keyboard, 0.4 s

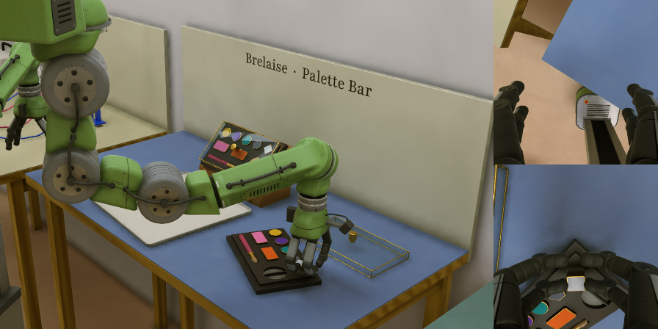R 138 743 1211, 0 100 0, -47 0 -88, 11, tips 18 -15 129, 18 12 128, -18 17 130, -18 -18 130. L -579 665 1715, 0 100 0, 96 0 -27, 126, tips 18 74 147, 18 -74 147, -18 -74 147, -18 74 147. Base. Camera 772, 0 38 92, 100 -1 0

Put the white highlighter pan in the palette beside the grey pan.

R> d1 f9 s1 x1
